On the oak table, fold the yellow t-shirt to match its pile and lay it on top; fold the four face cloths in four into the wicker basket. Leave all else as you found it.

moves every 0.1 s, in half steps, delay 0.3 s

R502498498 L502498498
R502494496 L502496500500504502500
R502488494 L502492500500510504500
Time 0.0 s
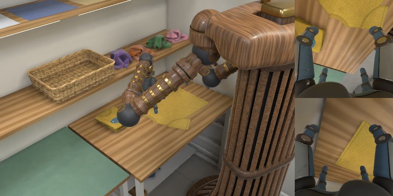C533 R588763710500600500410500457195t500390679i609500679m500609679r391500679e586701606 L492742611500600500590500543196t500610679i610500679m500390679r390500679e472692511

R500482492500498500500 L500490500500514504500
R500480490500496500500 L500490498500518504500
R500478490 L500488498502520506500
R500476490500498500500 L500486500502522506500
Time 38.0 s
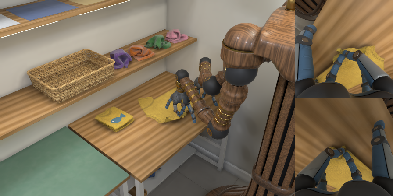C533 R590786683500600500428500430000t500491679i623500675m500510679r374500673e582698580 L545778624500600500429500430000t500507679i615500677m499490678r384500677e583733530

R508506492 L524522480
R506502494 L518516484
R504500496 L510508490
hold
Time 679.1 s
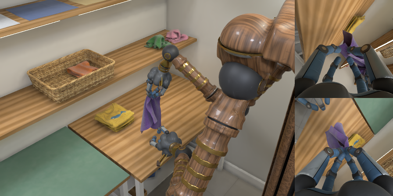C533 R500707579467593517438465570008t500488680i513501681m498516680r494501677e602698529 L509754544465535587407498464034t500527679i526500679m500473679r474500679e519693386

R508482512510480500500 L518472524520494482500e512512516
R508480514510482500500 L518472524520494482500e506510518
R510480514510482502500 L518472526518494480500e500506522
R508482514508480502500 L518472524518494480500e494506526
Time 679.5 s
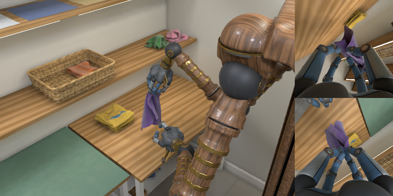C533 R501703581464591519428460557008t500488680i513501680m498516680r494500677e603698531 L512748549466528590410517460034t500527679i526500679m500473679r474500679e522695389

R508484514508482500500 L518474522518494482500e492504526
R508482512510482500500 L518474522518494482500e490504528
R508482510510482500500 L516474522518494482500e492504528
R508484510508484500500 L516476520516494484500e506508524
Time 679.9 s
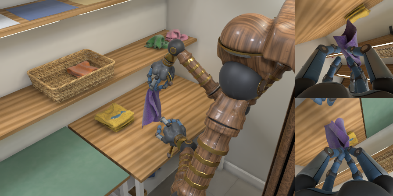C533 R502699585461590520421456543008t500488680i512501680m497515679r494500677e604699532 L515742555465521591416536460034t500527679i526500679m500473679r474500679e522697393

R508484512508486502500 L516478520516494486500e516512520
R508486510508486502500 L514480518514494486500e506508522
R508488508506486500500 L514480516512496486500e494504524
R506488508506486500500 L512482516512496488500e500504522
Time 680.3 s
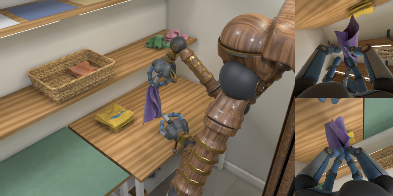C533 R503696587458589521416454529007t500488680i512501680m497515679r494500677e604698534 L518736560463514592424553462034t500527679i526500679m500473679r474500679e521698398

R504488508506488500500 L512484516512496488500
R506488506504490500500 L512484512510496490500
R506490504504492502500 L510486508508498492500e502504514
R504494502 L506492506506498494500e494500512
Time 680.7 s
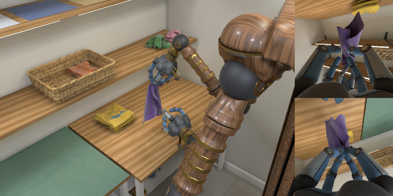C533 R504693589456587521414452517007t500488680i513501680m497515679r495500676e605698535 L521732564461509592432564465034t500527679i526500679m500473679r474500679e521699402

L502496502e498500508
R502498500 Le500502502
hold
hold
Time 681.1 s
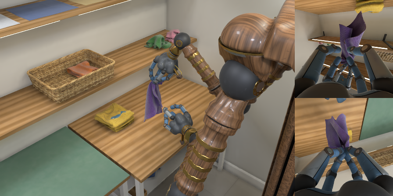C533 R504692591454586520413451511007t500488680i513501680m497515679r495500676e605698536 L522729566459506591437571468034t500527679i526500679m500473679r474500679e522700405

hold
hold
hold
hold
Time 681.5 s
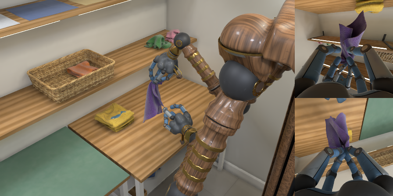C533 R504692591454586520413451511007t500488680i513501680m497515679r495500676e605698536 L522729566459505591437571468034t500527679i526500679m500473679r474500679e522700405

hold
hold
hold
hold
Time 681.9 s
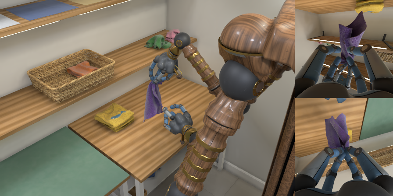C533 R504691591454586520413451511007t500488680i513501680m497515679r495500676e605698536 L522729566459505591437571468034t500527679i526500679m500473679r474500679e522700405

hold
hold
hold
hold
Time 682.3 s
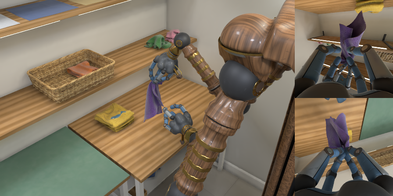C533 R504692591454586520413451511007t500488680i513501680m497515679r495500676e605698536 L522729566459505591437571468034t500527679i526500679m500473679r474500679e522700405

hold
hold
hold
hold
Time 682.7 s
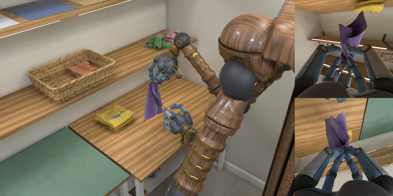C533 R504692591454586520413451511007t500488680i513501680m497515679r495500676e605698536 L522729566459505591437571468034t500527679i526500679m500473679r474500679e522700405

hold
hold
hold
hold
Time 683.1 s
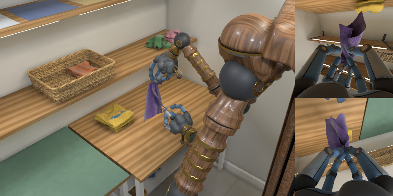C533 R504692591454586520413451511007t500488680i513501680m497515679r495500676e605698536 L522729566459505591437571468034t500527679i526500679m500473679r474500679e522700405

hold
hold
hold
hold
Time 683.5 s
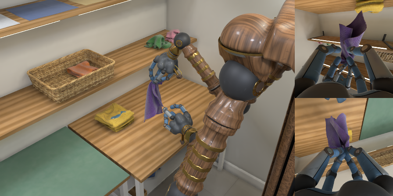C533 R504692591454586520413451511007t500488680i513501680m497515679r495500676e605698536 L522729566459505591437571468034t500527679i526500679m500473679r474500679e522700405

hold
hold
hold
hold
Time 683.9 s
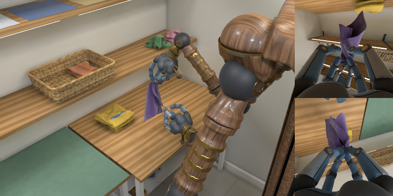C533 R504692591454586520413451511007t500488680i513501680m497515679r495500676e605698536 L522729566459505591437571468034t500527679i526500679m500473679r474500679e522700405

hold
hold
hold
hold
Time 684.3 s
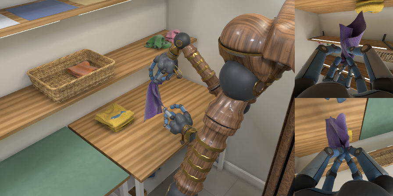C533 R504692591454586520413451511007t500488680i513501680m497515679r495500676e605698536 L522729566459505591437571468034t500527679i526500679m500473679r474500679e522700405

L500498502502500496500
L498498506506500490500
L496498510508500486500
L494498512506500484500
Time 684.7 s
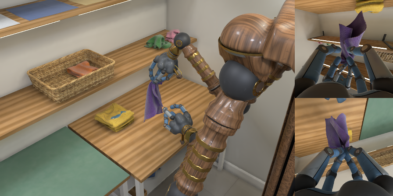C533 R504692591454586520413451511007t500488680i513501680m497515679r495500676e605698536 L522729566459505591438571468034t500527679i526500679m500473679r474500679e522700405

L492498514506498482500
L492498518508498484500
L492498522506500488500
L488496526504500490500e524510518
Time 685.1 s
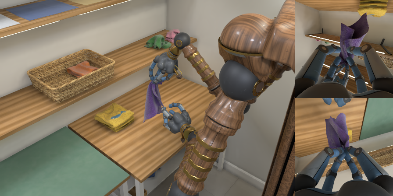C533 R504692591454586521413451511007t500488680i513501680m497515679r495500676e605698536 L521729569460505591446579471034t500527679i526500679m500473679r474500679e523701407

L486498530502500494500
L486498534502500498500
L486498534
L486498532
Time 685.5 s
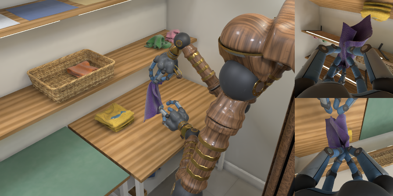C533 R504691591454586521413451511007t500488680i513501680m497515679r495500676e605698536 L518729575459505591454585475034t500527679i526500679m500473679r474500679e527703410

L488498530
L492498524
L496498512
hold
